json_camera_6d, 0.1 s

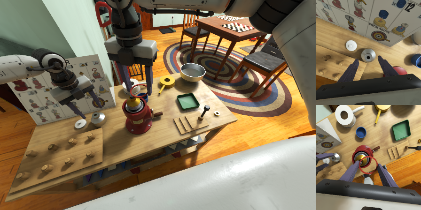R -70 -59 397, 1 63 78, 96 20 -17, 71. L -330 27 523, 0 62 78, 66 -59 47, 75. Base. Head -15 52. Camera 521, 0 -62 -78
{"right": {"position": [-0.070, -0.059, 0.397], "rotation": [0.263, -0.753, 0.603, 0.965, 0.201, -0.169], "gripper": 0.071}, "left": {"position": [-0.330, 0.027, 0.523], "rotation": [-0.755, -0.513, 0.408, 0.656, -0.589, 0.473], "gripper": 0.075}, "base": [0.000, 0.000, 0.000], "head": [-0.267, 0.901]}

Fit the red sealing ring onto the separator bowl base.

{"right": {"position": [-0.103, -0.051, 0.413], "rotation": [0.410, -0.715, 0.566, 0.912, 0.323, -0.253], "gripper": 0.071}, "left": {"position": [-0.329, 0.028, 0.523], "rotation": [-0.755, -0.513, 0.409, 0.656, -0.589, 0.472], "gripper": 0.075}, "base": [0.000, 0.000, 0.000], "head": [-0.267, 0.901]}
